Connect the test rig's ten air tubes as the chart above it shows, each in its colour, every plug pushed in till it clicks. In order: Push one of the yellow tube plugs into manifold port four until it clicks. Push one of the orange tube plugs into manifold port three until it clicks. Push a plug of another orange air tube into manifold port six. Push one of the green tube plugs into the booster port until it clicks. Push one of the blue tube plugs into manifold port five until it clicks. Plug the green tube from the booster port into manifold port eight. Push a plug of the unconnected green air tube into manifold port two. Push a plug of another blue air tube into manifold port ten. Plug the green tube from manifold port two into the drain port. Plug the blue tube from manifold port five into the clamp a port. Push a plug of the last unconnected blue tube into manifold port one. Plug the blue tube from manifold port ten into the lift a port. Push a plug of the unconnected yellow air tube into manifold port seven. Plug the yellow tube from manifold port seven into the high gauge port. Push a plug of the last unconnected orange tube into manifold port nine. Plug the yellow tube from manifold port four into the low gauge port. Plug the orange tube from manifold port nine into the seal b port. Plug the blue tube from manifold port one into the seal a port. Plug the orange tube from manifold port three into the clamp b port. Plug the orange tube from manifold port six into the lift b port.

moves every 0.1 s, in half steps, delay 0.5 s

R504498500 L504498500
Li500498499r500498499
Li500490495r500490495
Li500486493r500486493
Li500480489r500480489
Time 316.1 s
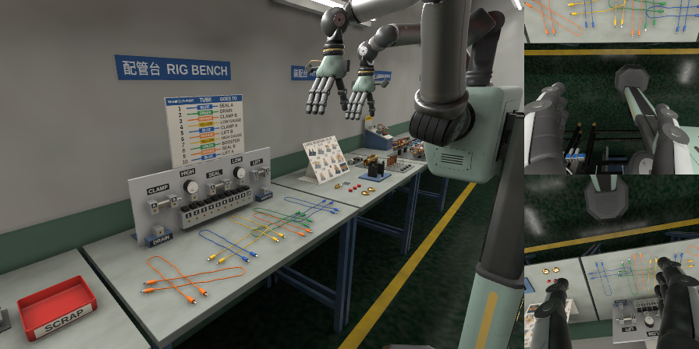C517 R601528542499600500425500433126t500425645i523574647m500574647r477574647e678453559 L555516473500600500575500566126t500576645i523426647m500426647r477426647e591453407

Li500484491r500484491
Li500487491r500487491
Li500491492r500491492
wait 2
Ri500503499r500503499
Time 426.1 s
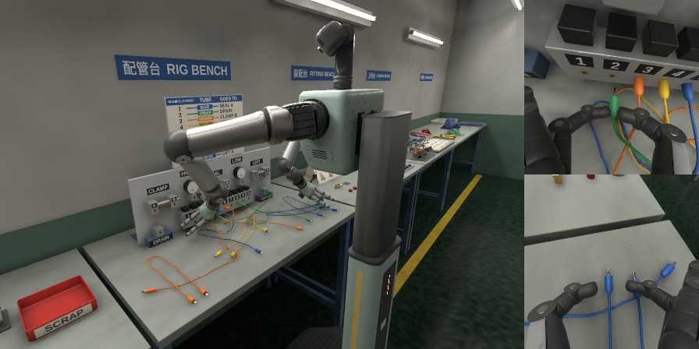C517 R573653616561574529555488417036t500472629i523603629m500526630r477601631e556538621 L430647544458577548568492573007t500516629i523396628m500491631r477397628e443541451

hold
L504498501
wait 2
L503498499
hold
R503500499t500502500m500499500r500502498
R503504499t500505500m500495500 L493498501
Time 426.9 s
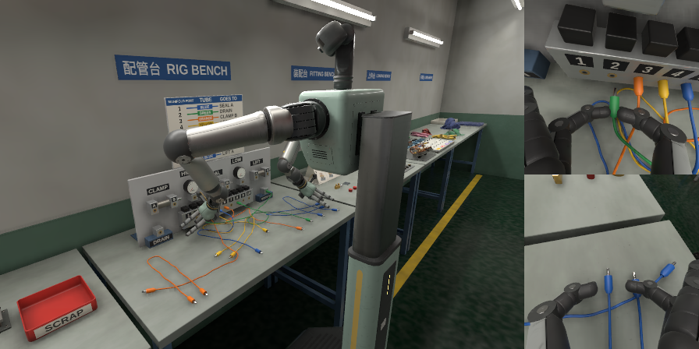C517 R573652616561574529555488417036t500472629i523603629m500526630r477601631e556538621 L430646544458577548568492573007t500516629i523396628m500491631r477397628e443541451

R503508499500502500500 L486496503501502503500
R503514499t500504500m500495500 L485496505
R503518499t500503500m500495500 L488498504502502501500
R504518501m500495500 L491498505
R504516501t500503500m500495500 L494498504
R503514499t500503499m500495500 L497498507
R503510499t500504499m500495500 L494498509
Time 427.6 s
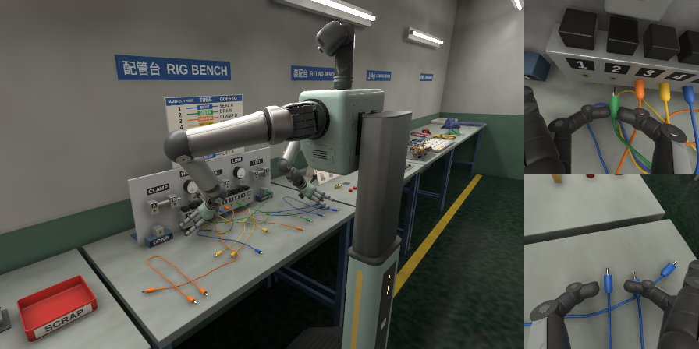C517 R573653616561574529554488417030t500475629i523603629m500523630r477600631e556539621 L428646544458577548568492573007t500516629i523396628m500491631r477397628e443541451

Rt500504499m500495500 L493496508
R502502501t500504500m500495500 L493496508
Rt500504500m500495500 L492496510
Rm500495500 L491496511
Rt500502499i500499501m500496498r500502498
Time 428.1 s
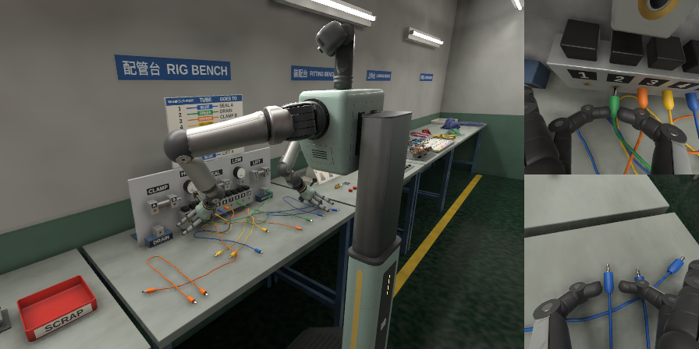C517 R573658616561574529554488417020t500479629i523603629m500516630r477600631e556543620 L425646546458576549569492572007t500516629i523396628m500491631r477397628e443541452

Rt500508496i500497503m500487491r500499500 L495496507
Rt500513491i500494505m500478483r500497503
Rt500514491i500493506m500478483r500494505
Ri500493506r500493505
Rt500515490i500494505m500476481r500492506 L496496505t500488493m500520486r500500499
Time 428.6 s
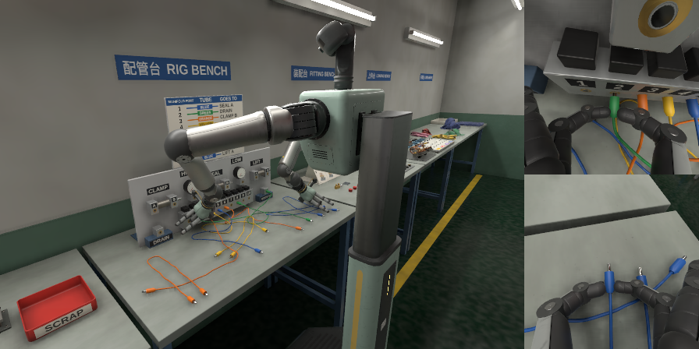C517 R573659616561574529554488417010t500483629i523603629m500510631r477600631e556544620 L424646547458576549569492572007t500516629i523396628m500491631r477397628e443541453

Ri500493505r500492506 L499496502t500496498m500507497
Rt500517490m500474481r500494505 L503496499t500501500m500500501
L503498497m500499500r500498498
R504502501i500497502r500492505 L506500496t500501500
Rt500517489i500496502m500474479 L513502490t500501499m500499499
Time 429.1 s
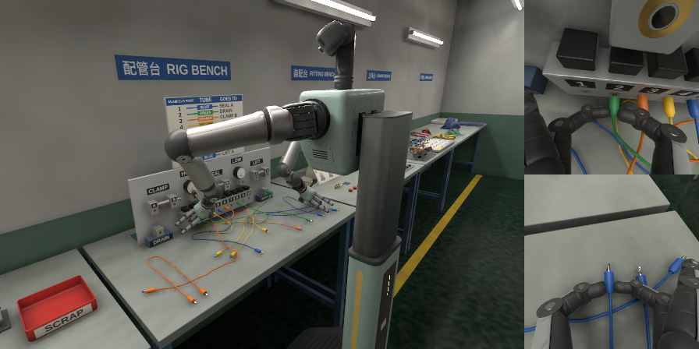C517 R573659616561574529554487417008t500484628i523597634m500509630r477598634e556544620 L424646547458576549569492572007t500516629i523396628m500491631r477397628e443541453

L516504487t500504499m500496499
L510504491t500505500m500492500
Ri500496502 L505502498t500504500i500501501
Ri500495502 Lt500501501m500496500
Lt500498500
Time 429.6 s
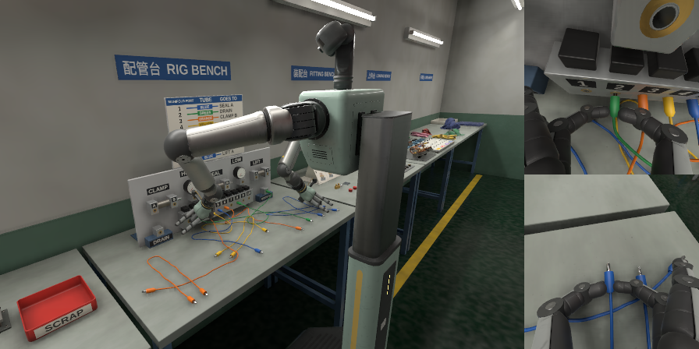C517 R573659616562574528554487417008t500484629i523589640m500510631r477595636e556544620 L424646547458576549569491572010t500518629i523396628m500490632r477400632e443541453

Ri500496502 Lt500497500
Ri500496502
Lt500497500m500503499r500498498
Lt500495500m500506499
hold
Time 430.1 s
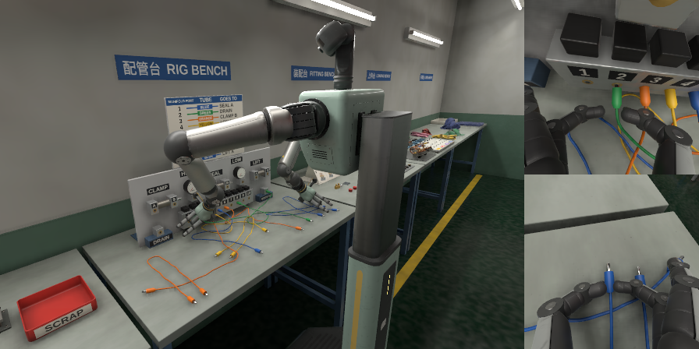C517 R573659615562574527554486417008t500484629i523583643m500509631r477593637e556544620 L425648545458576549569492572021t500522629i523396628m500483631r477400631e443542452

Lt500499500m500505500
Lt500502500m500505500r500497497
Lm500505500
Lm500505500
Lm500505500
Lm500505500
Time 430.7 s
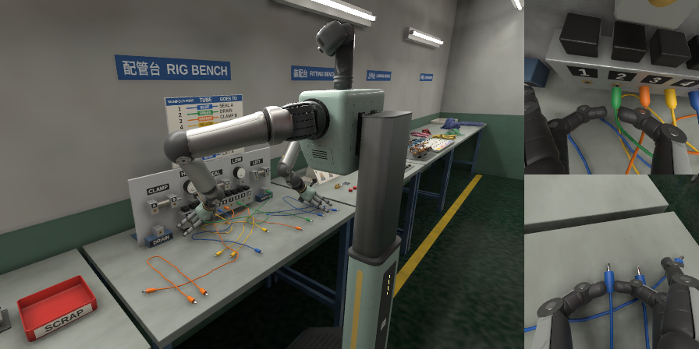C517 R573659615562574527554486417008t500484629i523578645m500509631r477593637e556544620 L426648545458576549569491572011t500517629i523397629m500487630r477401632e443542452

Lm500505500
Lt500498500m500501500
Lt500492497i500502502m500507495r500498498
Lt500487494i500505504m500514489r500501500
Lt500489495i500506506m500513491r500504503
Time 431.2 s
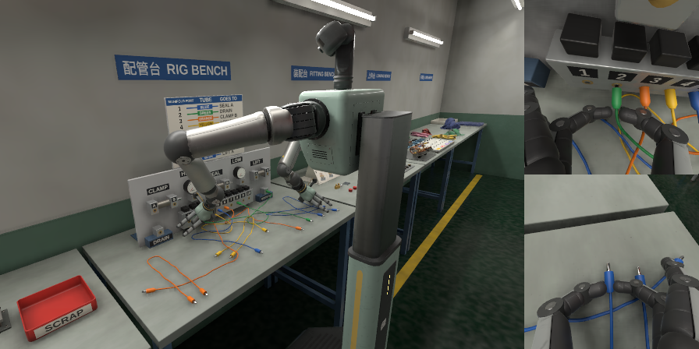C517 R573659615562574527554486417008t500484629i523578645m500509631r477593637e556544620 L425648545458576549569492572007t500518629i523397629m500494630r477401633e443542452

Li500506505r500505504
L499498504i500506505r500504503
L495500507t500490495i500508506m500514491r500503502
L491498511t500488494i500506504m500516489
L488496514501498503500m500517488
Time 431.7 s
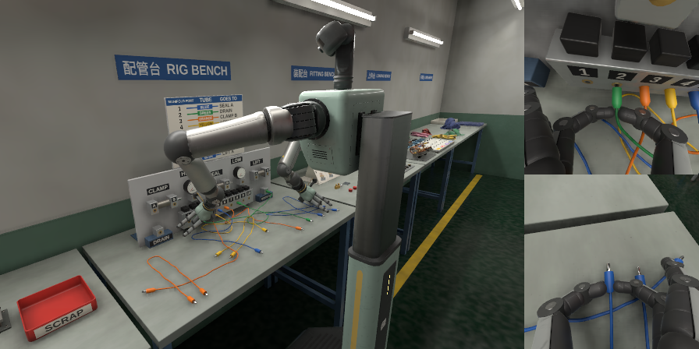C517 R573659615562574527554486417008t500484629i523578645m500509631r477593637e556544620 L426648545458576549569492572002t500517629i523398630m500497631r477403634e443542452

L485494516t500490495m500513491r500501501
L482492519t500493497i500501501m500510495r500500499
L479490520t500495499i500500499m500506498r500497498
L482492519t500497499i500497498m500504498r500495496
Li500493495r500496497
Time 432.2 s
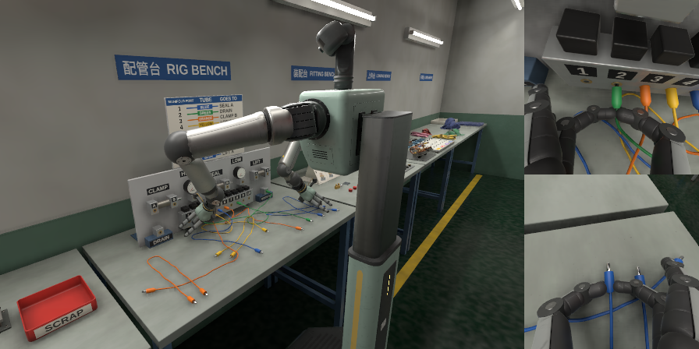C517 R573659615562574527554486417008t500484629i523578645m500509631r477593637e556544620 L425648545458577549569492572000t500514628i523409639m500499629r477410639e443542452

Li500491493r500496497
hold
hold
Ri500508496r500504497
Ri500516491r500509493
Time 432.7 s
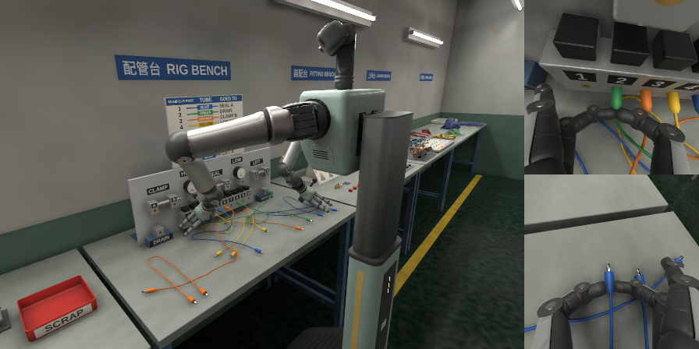C517 R573659615562574527554486417008t500484629i523578645m500509631r477593637e556544620 L424649546458576549569492572000t500514628i523411640m500499629r477408638e443542454

Ri500516490r500510492 Lt500496499i500495496m500506498
Ri500516489r500511490
Ri500514489r500506494 Lt500495499i500496497m500508497r500501500
Rr500499500
Rr500497503 Lt500494498i500499499m500509496r500502501
Lt500493498m500510496r500502502
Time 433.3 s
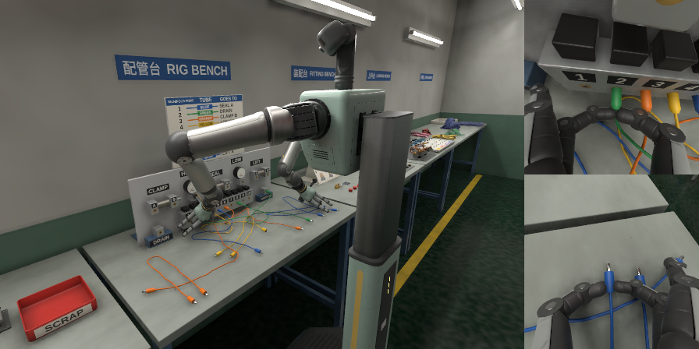C517 R573659616562574528554486417008t500484629i523584642m500509631r477595636e556544620 L424649546458576549569492572000t500514627i523407637m500498628r477404635e443542454

hold
Li500502501m500511495r500503502
Lt500492497i500503502m500512494r500502501
Li500504503m500513493
R501498503 L485490516i500504503r500501501
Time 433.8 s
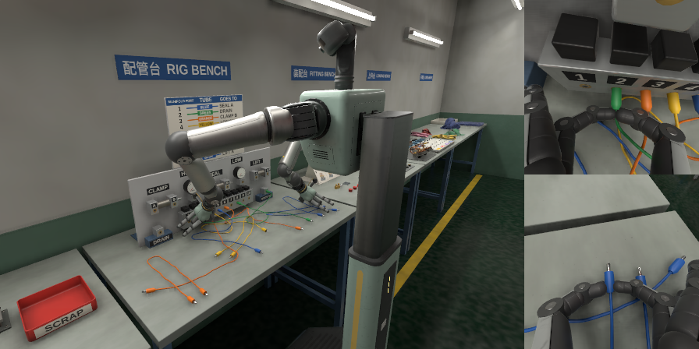C517 R573659616561574529554488417008t500484629i523603629m500510631r477599633e556544620 L424649546458576549569492572000t500514627i523403634m500498628r477406636e443542454

R497478501499496502500 L490492509t500497499i500501500m500504497r500498499
R492452499497490503500 L497494503t500506502i500494495m500488501r500493495
R471422491488476508500 L500494500t500513502i500489492m500477502r500489492
R449406482481458514500e502398512 L506490496t500515503i500491493m500475502
R427408473481444516500 L523478481500496496500t500514502i500494495r500494495
R415424464483440517500 L540460471499490491500t500512501m500492500e500474472
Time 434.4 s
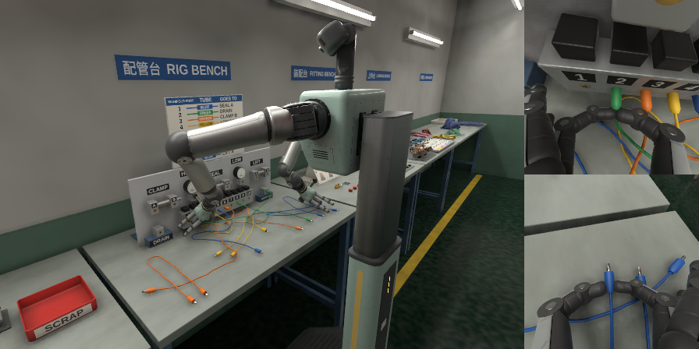C517 R573659616561574529554488417008t500484629i523603628m500510631r477599632e556544620 L424649546458576549569492572000t500514627i523407637m500498628r477409638e443542454

R406444460485436516500 L552448463500472478500t500506500m500498500e501470477
R402460460490434515500 L564444465498454467500t500501500e497474492
R401478462492436514500 L568450471497446464500t500497499m500501500e495484517
R401490467497438514500 L567458478495444465500e489488543
R406504471499440513500 L567466484493444469500e486488568
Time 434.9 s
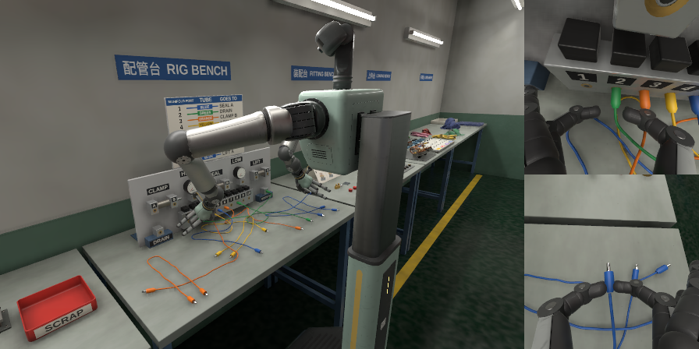C517 R561639613544582536577486438008t500484629i523603628m500509631r477599632e556523622 L426646545458576549568491573032t500526630i523399630m500475630r477399631e443541451

R405512473504438512500 L570466487492442471500
R408522478507438514500 L576468488491440475500e489478597
R404534481511436515500e487550495 L584468489488436476500e493460614
R405542494514438514500e509582525 L589472493487434480500e501440632
R414550511516442513500e531590541 L594476497483432483500e514430637
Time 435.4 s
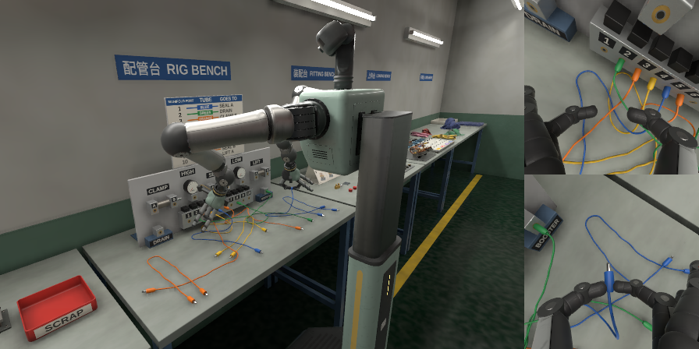C517 R534630603508589544600494494008t500484629i523603628m500509631r477599632e549512614 L442634536464587533531478593038t500529629i523397629m500474630r477397629e443535450

R428546525517454511500e539578542 L593480499483434484500e528428628
R439540534513468510500e541562538 L587488498483438489500e538436619
R454526533508480507500e539542533 L570500498486450492500e534462591
R469512529e535530525 L548510498491468496500
R483504517501498503500e525522519 L527512498494484498500
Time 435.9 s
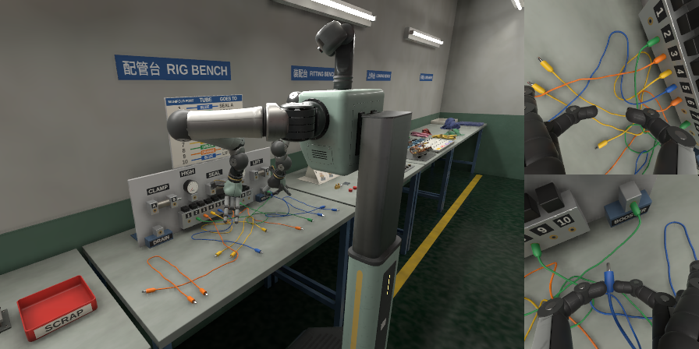C517 R506637597472584546586501551008t500484629i523603628m500509631r477599632e544521611 L462626532475596508471484594036t500528628i523397629m500474630r477397629e441526475

Re510508508
L503502497
R503498499
hold
hold
